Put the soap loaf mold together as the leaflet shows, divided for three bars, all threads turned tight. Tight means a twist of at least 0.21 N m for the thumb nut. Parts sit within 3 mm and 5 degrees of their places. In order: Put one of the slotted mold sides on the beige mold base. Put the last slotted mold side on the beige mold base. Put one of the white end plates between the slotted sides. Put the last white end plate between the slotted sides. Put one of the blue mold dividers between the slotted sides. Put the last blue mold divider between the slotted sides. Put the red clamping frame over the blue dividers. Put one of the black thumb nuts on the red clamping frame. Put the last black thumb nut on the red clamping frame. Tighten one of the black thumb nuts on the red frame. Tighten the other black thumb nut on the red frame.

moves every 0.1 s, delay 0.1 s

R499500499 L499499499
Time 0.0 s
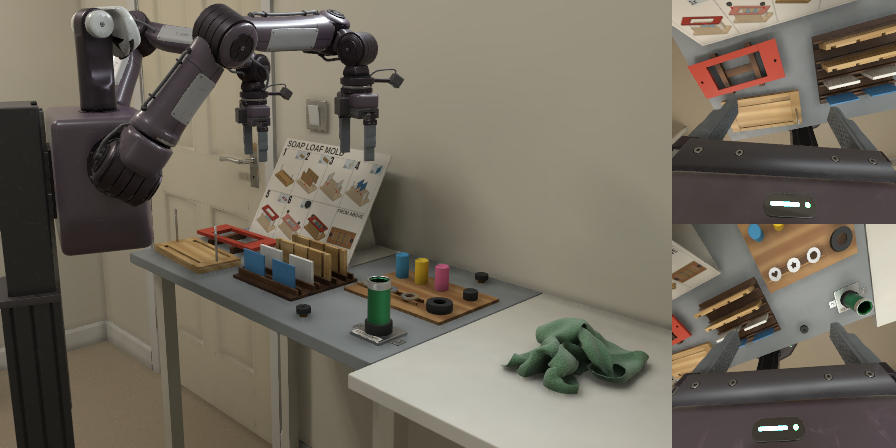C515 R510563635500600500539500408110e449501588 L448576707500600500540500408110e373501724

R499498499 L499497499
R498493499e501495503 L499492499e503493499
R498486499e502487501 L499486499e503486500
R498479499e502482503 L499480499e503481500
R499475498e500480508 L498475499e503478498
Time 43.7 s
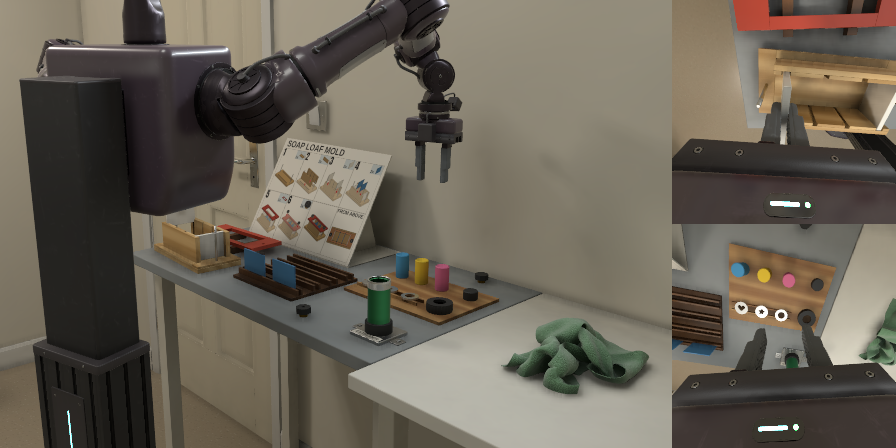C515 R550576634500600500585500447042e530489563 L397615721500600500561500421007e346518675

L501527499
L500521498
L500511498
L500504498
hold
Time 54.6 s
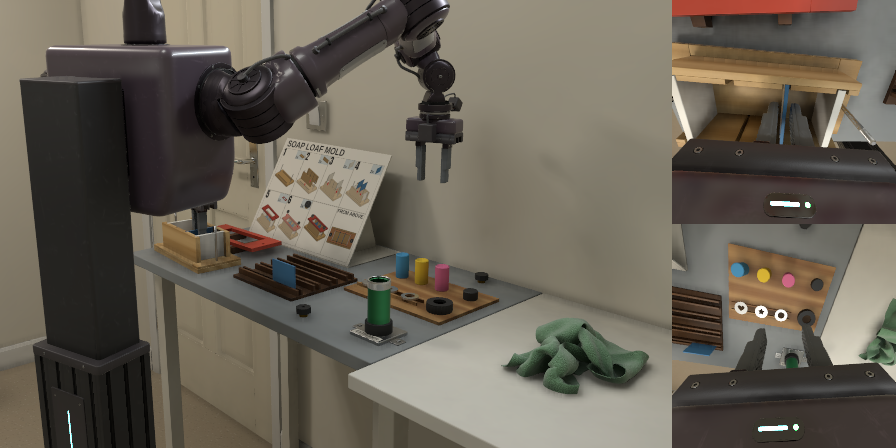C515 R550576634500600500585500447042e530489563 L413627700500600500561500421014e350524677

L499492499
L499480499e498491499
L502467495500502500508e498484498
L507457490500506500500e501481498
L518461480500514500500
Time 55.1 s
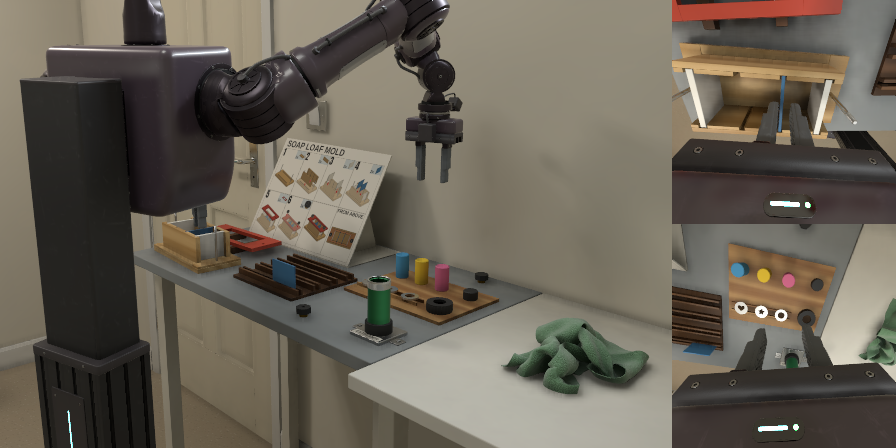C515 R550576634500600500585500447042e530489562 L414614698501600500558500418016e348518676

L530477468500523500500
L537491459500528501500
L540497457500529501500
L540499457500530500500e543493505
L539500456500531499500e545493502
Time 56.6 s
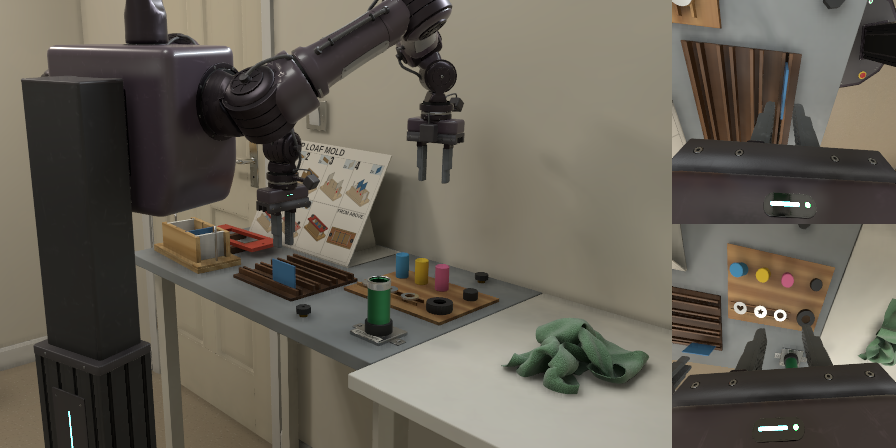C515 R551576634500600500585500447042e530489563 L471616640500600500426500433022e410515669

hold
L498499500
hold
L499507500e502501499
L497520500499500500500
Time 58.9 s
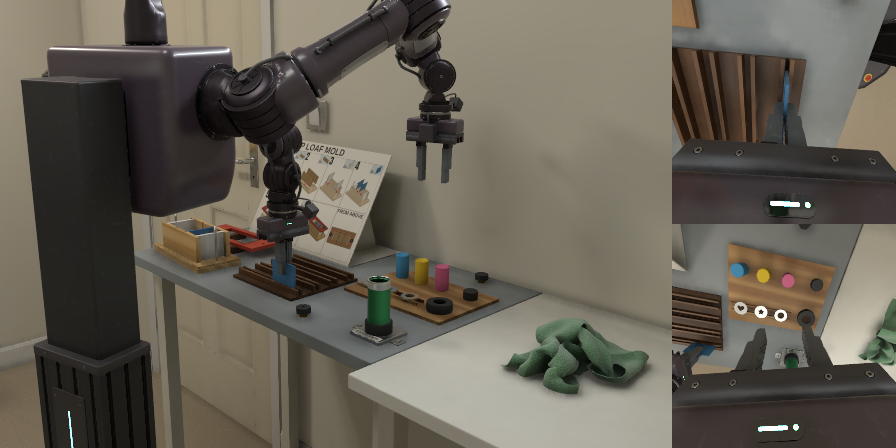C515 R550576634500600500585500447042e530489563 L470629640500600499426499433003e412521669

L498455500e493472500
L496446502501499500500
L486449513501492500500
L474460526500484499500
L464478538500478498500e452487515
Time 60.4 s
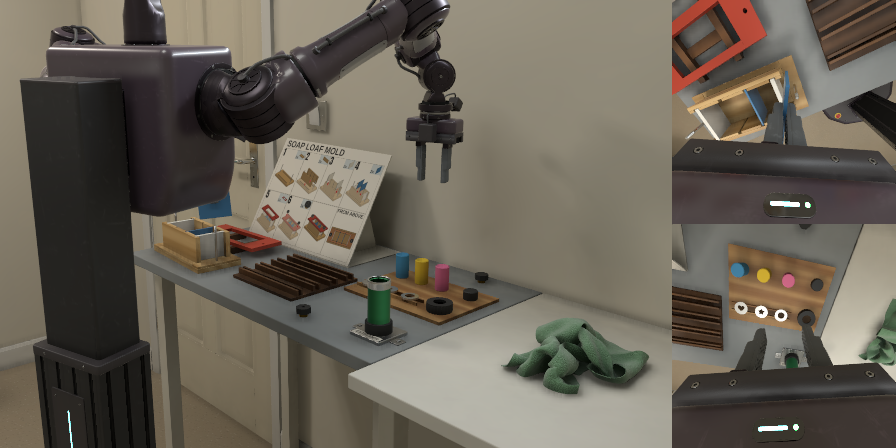C515 R550576634500600500585500447042e530489563 L420601693508600505530503405003e343511673

L461506541499475497500e476514492
L472513530500482498500
L483519517500489499500
L493513506
L499504500
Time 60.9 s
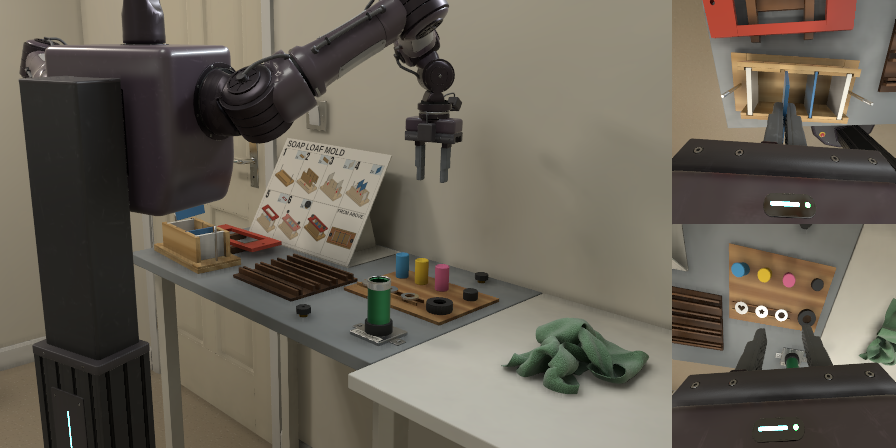C515 R550576634500600500585500447042e530489563 L404607710510599507561499421003e335517670

L501499498501500500500
hold
L500499498
L500501498
L501504497500499500500
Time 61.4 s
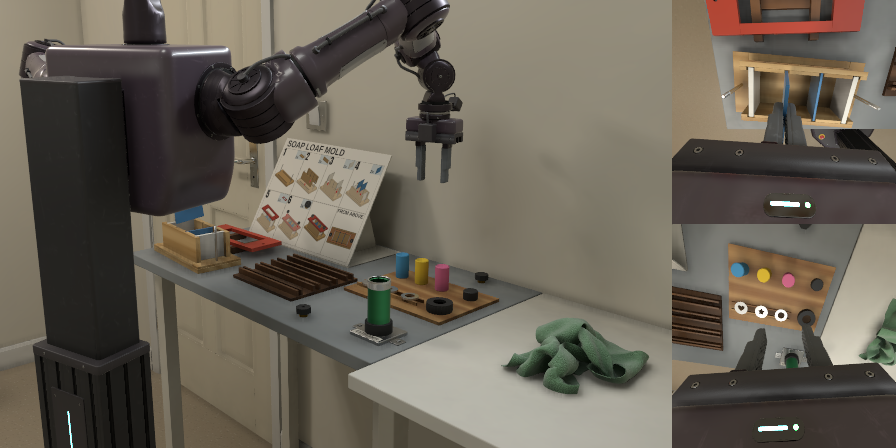C515 R550576634500600500585500447042e530489563 L404608710510599508561500421003e335517670

L501506497
L500505498
L499503498
L498501497500500501500
L499502498498500503500
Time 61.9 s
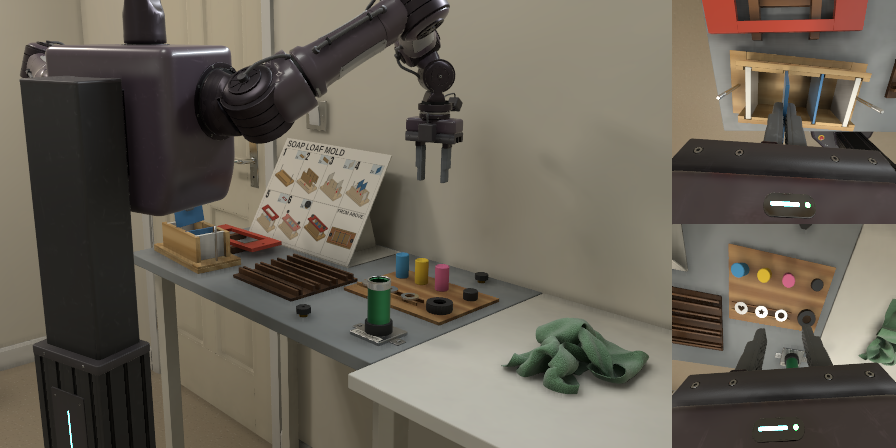C515 R550576634500600500585500447042e530489563 L404610709509599508561500421003e336518670

L501502499496500505500
L502503500496500505500
L502503500496500504500
hold
L500499499500500501500
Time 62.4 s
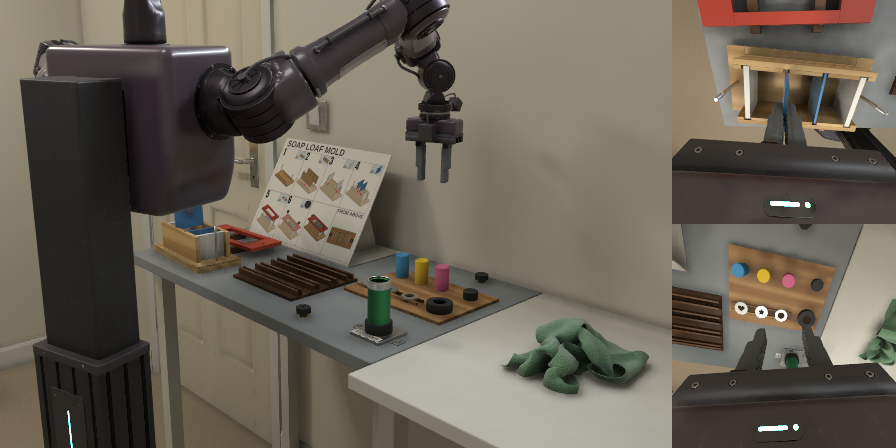C515 R550576634500600500585500447042e530489563 L404612710502600501561500421003e343517674

L500499498
hold
hold
hold
L500510499499500500500
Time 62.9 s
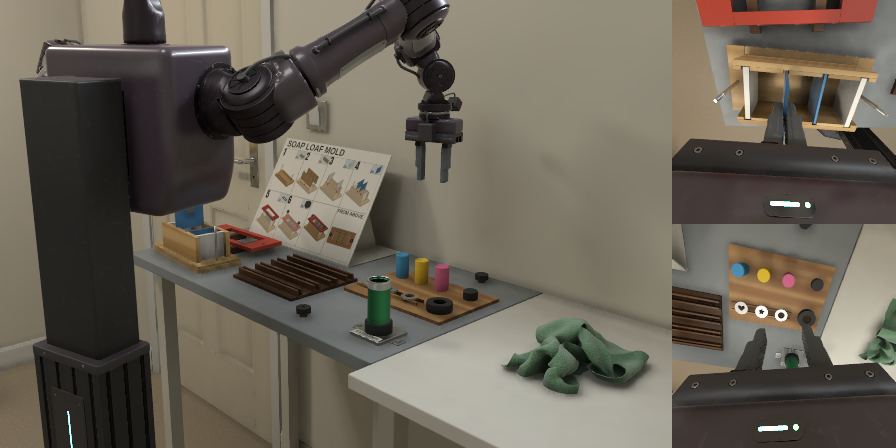C515 R550576634500600500585500447042e530489563 L405612710501600502561501421003e343517674

L501522499499500501500
L501528499
L501527499e511510505
L500520499e510506504
L499511498
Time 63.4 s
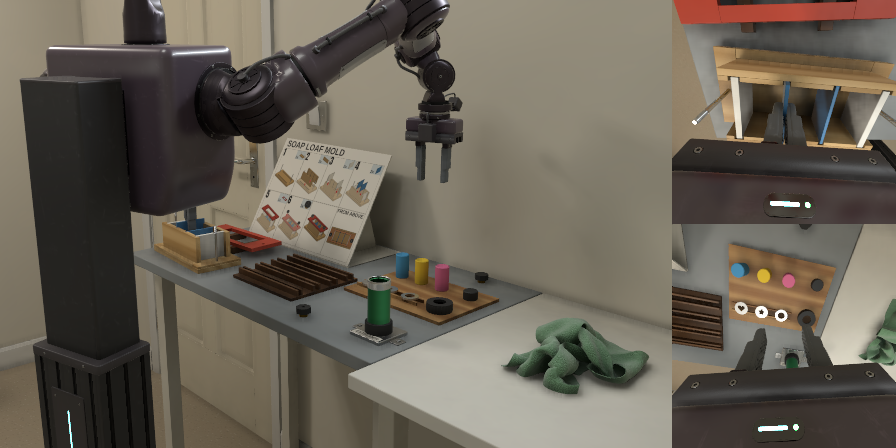C515 R550576634500600500585500447042e531489563 L405625710500600500561500421003e348521676

L500504498
L500501498
L500500499
hold
L500500499500500500511
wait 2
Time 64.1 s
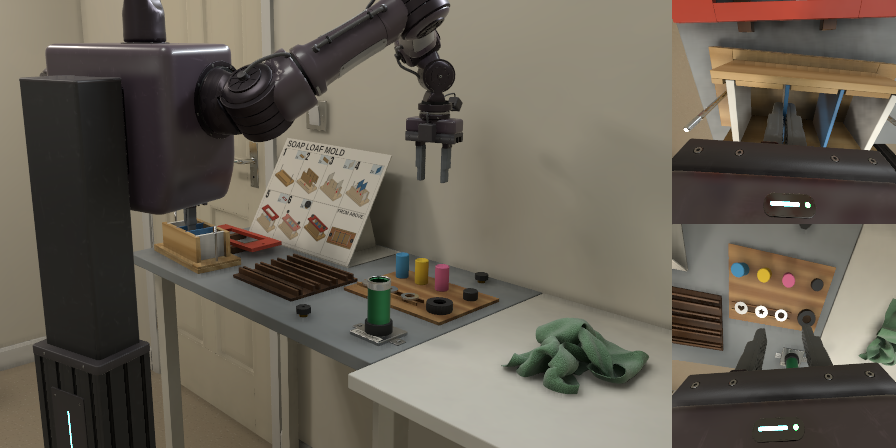C515 R550576634500600500585500447042e531489563 L405627710500600501561501421003e348522676

hold
hold
hold
L499496499
L499484498
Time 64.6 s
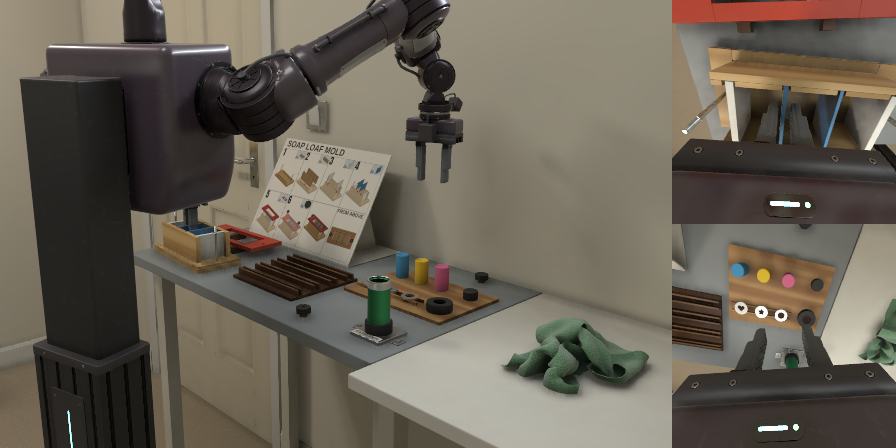C515 R550576634500600500585500447042e531489563 L405627710500600501561500421014e348521676

L501470500500502500540
L507459507500512500540
L514457513500523500540
L522470520500534500540e532483506
L527487525500542501540e543485507
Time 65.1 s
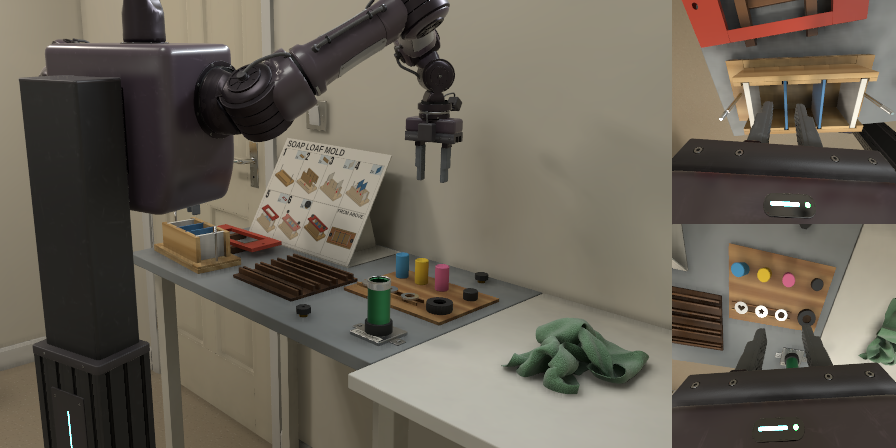C515 R550576634500600500585500447042e531489563 L409609715501600501540500408041e352513677

L528496528500546501540
L528498528500547500540
L527502526500546500533e549509504
L525509525500544500500e550519502
L521526520500537500500e547532501
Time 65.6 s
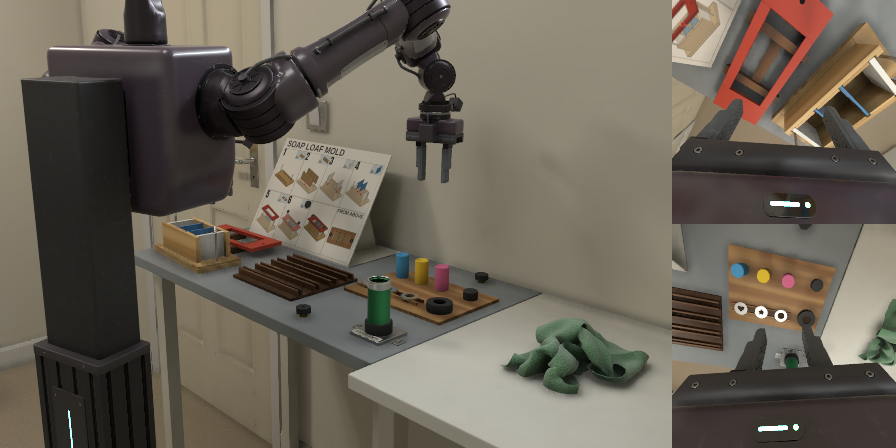C515 R550576634500600500585500447042e530489562 L425608730500600499456499410110e378515679

L516541515501528500500e543540498
L507542508501515500500e530538495
L500531502e517529497
L497516499
hold
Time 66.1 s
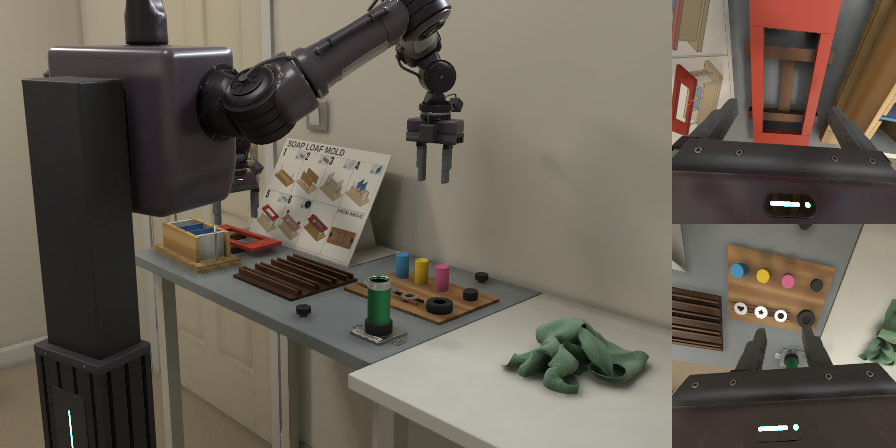C515 R550576634500600500585500447042e530489562 L431627737499600499428499430110e390530678

hold
hold
hold
hold
L498500497
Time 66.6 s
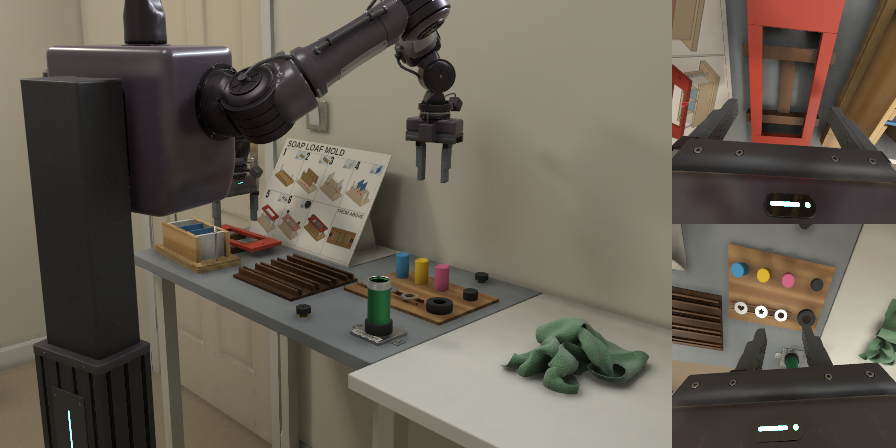C515 R550576634500600500585500447042e530489562 L431627736499600500428500430110e390530678

hold
L498499497
hold
hold
hold
L498511498500500499500
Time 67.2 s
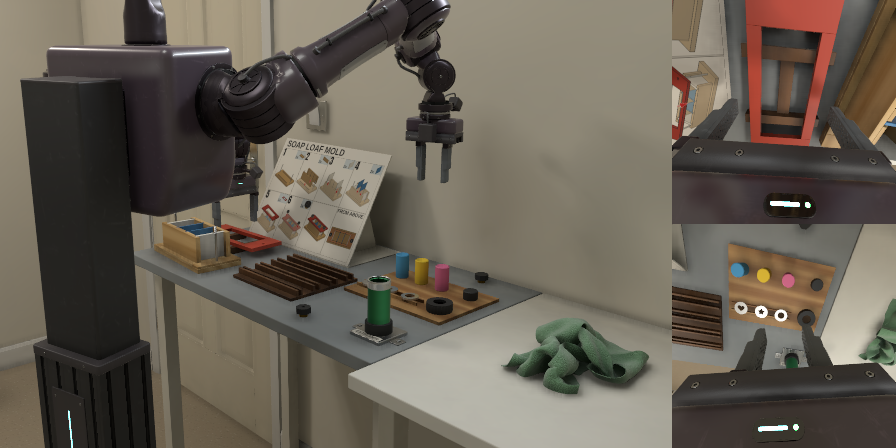C515 R550576634500600500585500447042e530489562 L431627736499600500428500430110e389530679

L497523498
L497527497
L498522498
L498512498
L499503498
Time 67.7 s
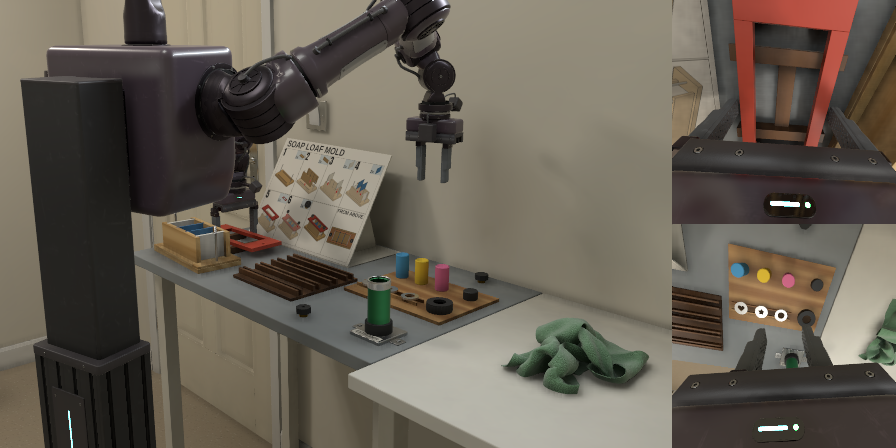C515 R550576634500600500585500447042e530489562 L430638736500600500428500430110e392537677

hold
L498498498500500500460
L498498498500500500460
L498499497500500500460
hold
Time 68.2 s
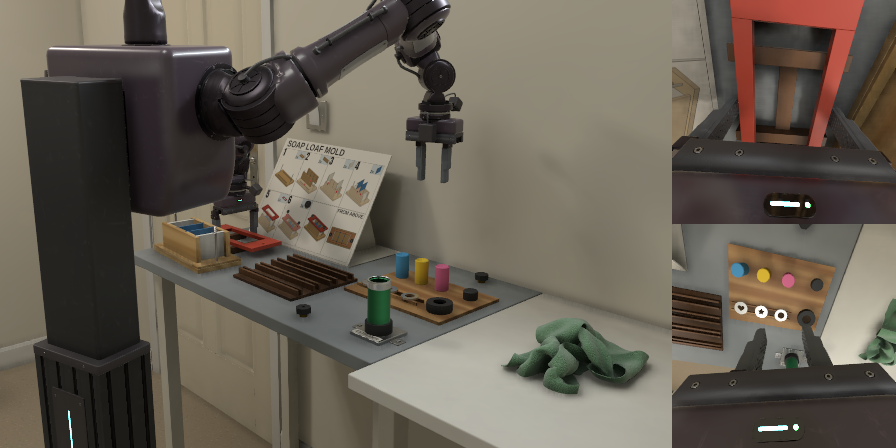C515 R550576634500600500585500447042e530489562 L430639736500600500428500430109e393538677

L498499498500500500460
L498499498500500500490
L498499497500500500490
L499499497500500500490
hold
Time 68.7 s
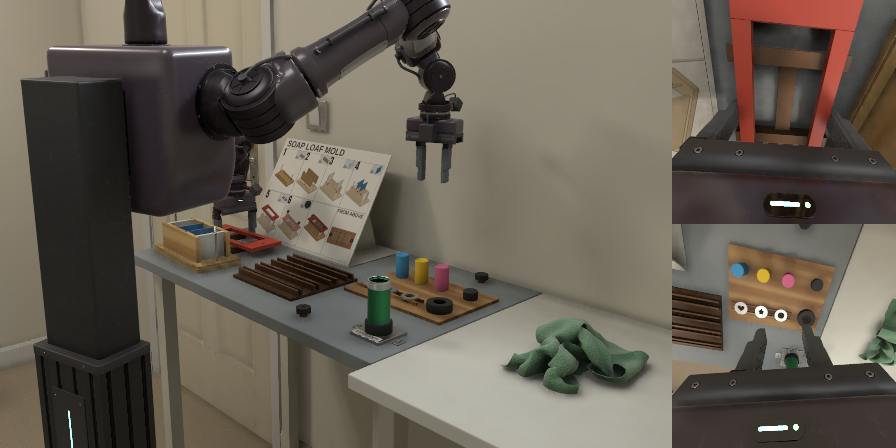C515 R550576634500600500585500447042e530489562 L430639736500600500428500430099e393538677

hold
hold
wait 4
L497498497
hold
hold
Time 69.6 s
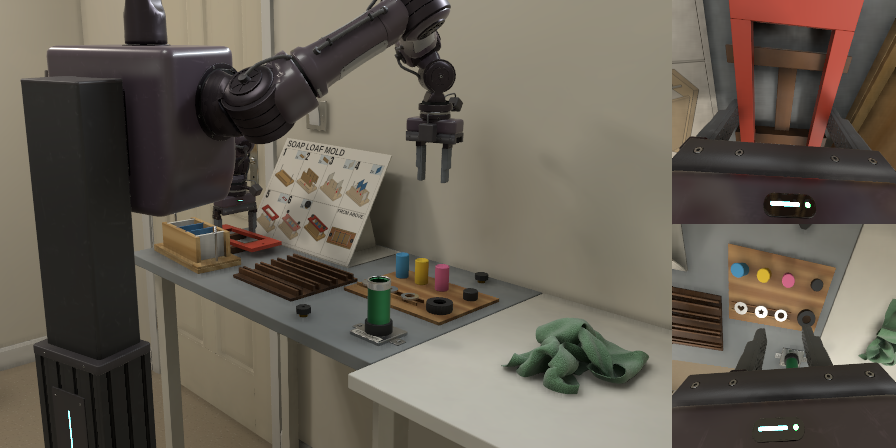C515 R550576634500600500585500447042e530489562 L430639736500600500428500430099e392537677

hold
L498486498
L498472498
L498457497
L497448495
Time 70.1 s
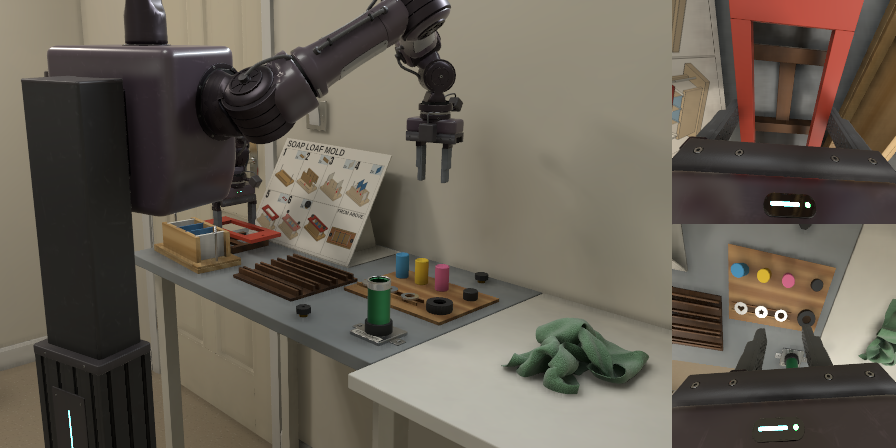C515 R550576634500600500585500447042e530489562 L430628736500600500428500430099e388530679

L489447487500501500500
L481455476499503500500
L471473465499504500500e452478500
L464490457499504500500e446487496
L463499454499504500500e446495492
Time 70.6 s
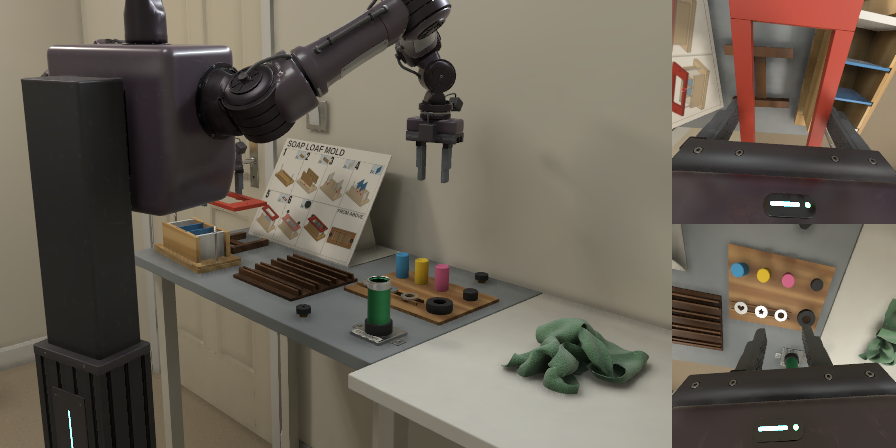C515 R550576634500600500585500447042e531489562 L419609722500600500425500434099e362515679

L466503456499505500500e453501490
L474508466499504500500e469504492
L483512478500502500500
L493509489
L498503496
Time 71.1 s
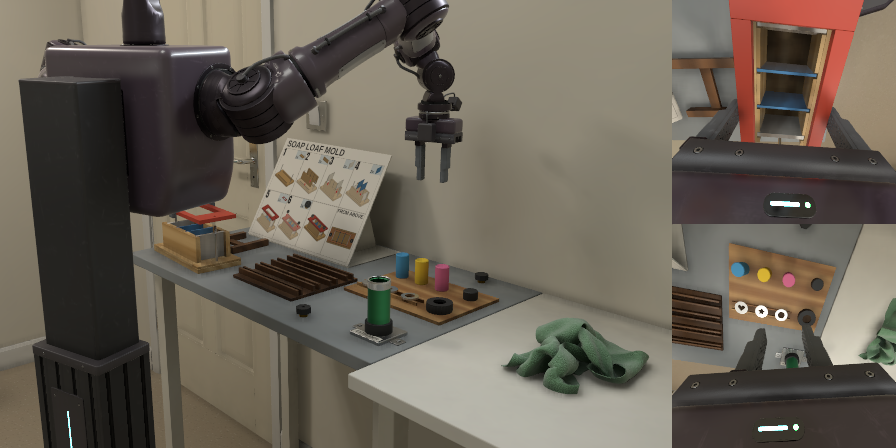C515 R550576634500600500585500447042e530489563 L407613707501600500421501439099e345517675

L500499498499500500500
hold
hold
hold
hold
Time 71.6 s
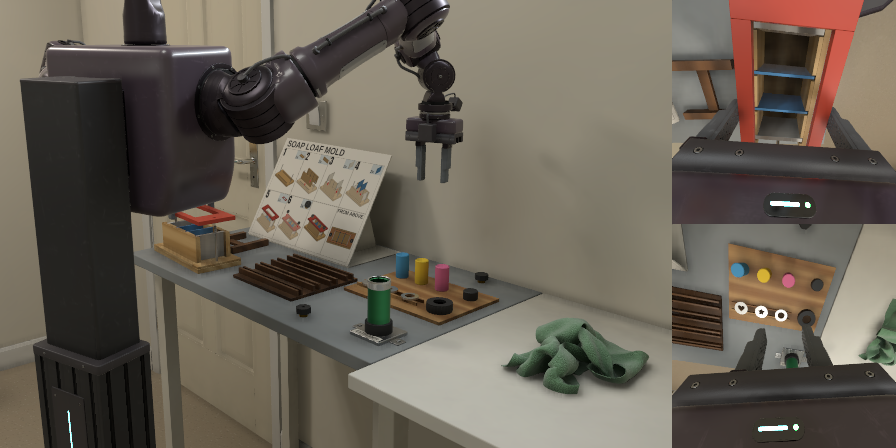C515 R550576634500600500585500447042e530489563 L407613706501600499421500439099e345517675

L500499500
L501499501
hold
hold
hold
L499502499501500500500
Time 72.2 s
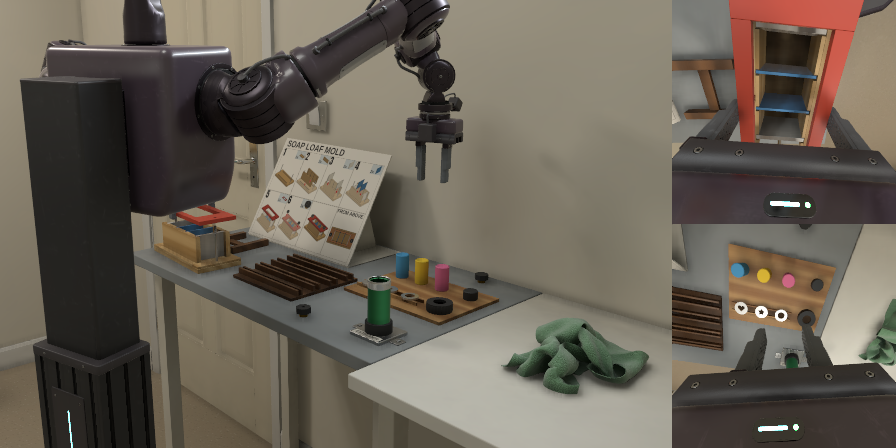C515 R550576634500600500585500447042e530489563 L407613707501600499421500439099e345517675

L499505499
L499505498
L500503499
L500503499
L500503499
